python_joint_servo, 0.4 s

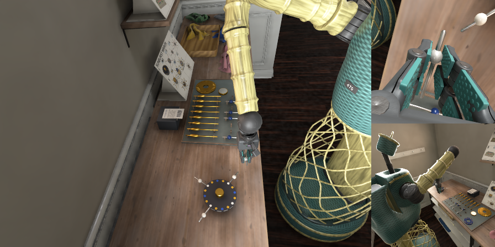R joints 117 11 41 114 -76 -42 8, 602 23 93, -1 -1 -100, 97 -23 0, 15. Torso joints 720. Camera 869 554 966, -4 -68 -73, -97 20 -13
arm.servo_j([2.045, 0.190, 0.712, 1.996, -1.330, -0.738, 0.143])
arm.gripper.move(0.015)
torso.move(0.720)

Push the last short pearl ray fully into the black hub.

arm.servo_j([1.933, 0.057, 0.860, 1.773, -1.261, -0.861, -0.324])
arm.gripper.move(0.000)
torso.move(0.721)
